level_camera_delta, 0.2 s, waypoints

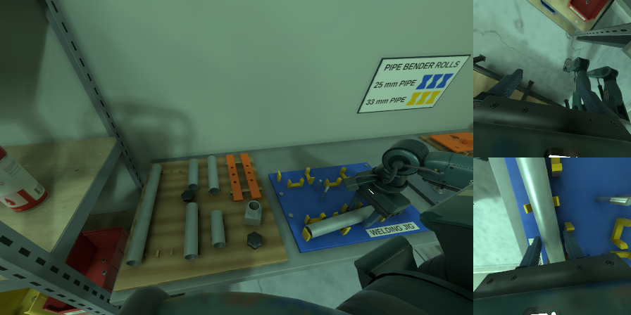R 342 449 288, -1 100 0, -30 0 95, 43. L -454 314 -99, 0 100 0, 88 0 48, 110. Base. Head -24 40. Camera 489, 0 64 77, 100 0 0

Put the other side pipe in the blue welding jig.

R501494500500500500500 L500500500 B500500500
